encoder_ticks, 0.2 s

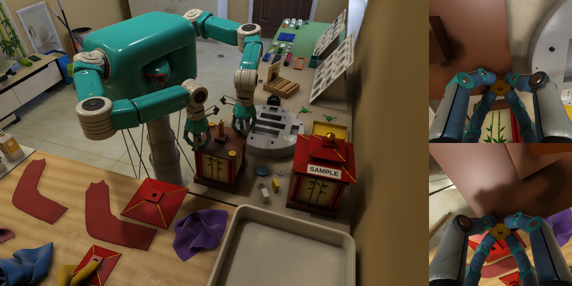R joints 81 49 -72 108 89 -88 131, 429 -156 195, 0 0 -100, 55 -83 1, 18, tips 0 -16 122, 15 0 123, 0 16 123, -17 0 122. L joints 93 19 -79 65 -86 85 -153, 515 7 195, 1 0 -100, -80 59 -1, 19, tips 0 16 122, 16 0 122, 0 -16 122, -16 0 122. Torso joints 447. Base. Camera 967 -697 872, -49 57 -66, 78 63 -2
2967,2609,1225,3274,3064,1051,3538,18,0,-16,122,15,0,123,0,16,123,-17,0,122,3105,2265,1146,2787,1070,3011,310,19,0,16,122,16,0,122,0,-16,122,-16,0,122,447,0,0,2048

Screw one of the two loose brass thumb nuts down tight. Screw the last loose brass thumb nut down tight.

2961,2609,1234,3278,3059,1047,3862,3,0,-6,117,-2,0,114,0,-2,113,-3,0,116,3106,2262,1147,2782,1068,3018,181,3,0,6,117,1,0,114,-1,0,113,-3,0,116,447,0,0,2048
